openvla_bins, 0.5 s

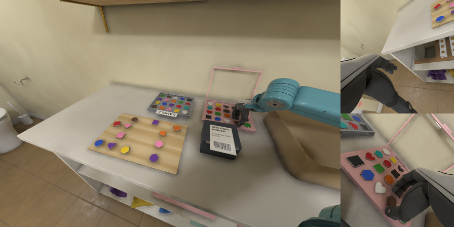R 311 31 524, 0 78 63, 17 -62 76, 37, tips 15 20 124, 24 71 125, 6 72 125. L -445 219 197, 0 79 62, 41 56 -72, 96, tips 15 12 123, 21 -106 124, 4 -106 125. Base. Head -24 38. Camera 378, 0 -79 -62

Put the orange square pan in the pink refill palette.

122 116 125 128 125 125 100 128 129 129 128 129 129 128 128 128 128 128 128 128 128 128 255 128 128 128 128 128 128 128 128 128 128 128 128 128 128
